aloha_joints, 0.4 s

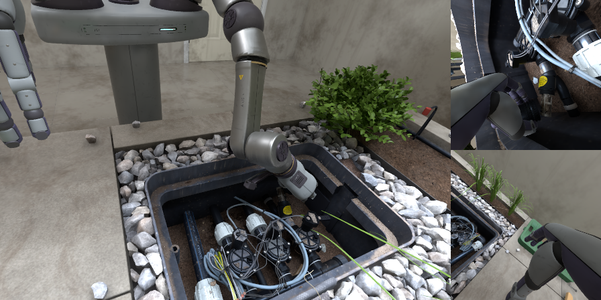R joints 6 35 101 107 -13 -124, 558 -239 816, 0 0 -100, 100 0 0, 106, tips 16 -12 136, 28 115 137, 5 116 138, -18 116 134. L joints 3 107 43 -84 63 68, 580 287 456, -51 52 -68, -85 -45 29, 38, tips 17 -23 137, 25 -78 138, 6 -77 138, -11 -28 70. Camera 875 -184 967, -63 45 -63, 50 86 11
[0.056, 1.866, 0.757, -1.470, 1.096, 1.188, 0.36, 0.017, -0.023, 0.137, 0.025, -0.078, 0.138, 0.006, -0.077, 0.138, -0.011, -0.028, 0.070, 0.097, 0.608, 1.770, 1.868, -0.226, -2.169, 1.00, 0.016, -0.012, 0.136, 0.028, 0.115, 0.137, 0.005, 0.116, 0.138, -0.018, 0.116, 0.134]

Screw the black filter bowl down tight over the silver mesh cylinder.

[0.056, 1.856, 0.769, -1.477, 1.093, 1.187, 0.21, 0.019, -0.054, 0.127, 0.024, -0.061, 0.133, 0.005, -0.063, 0.132, -0.011, -0.028, 0.070, 0.097, 0.608, 1.770, 1.868, -0.226, -2.170, 1.00, 0.016, -0.012, 0.136, 0.028, 0.115, 0.137, 0.005, 0.116, 0.138, -0.018, 0.116, 0.134]
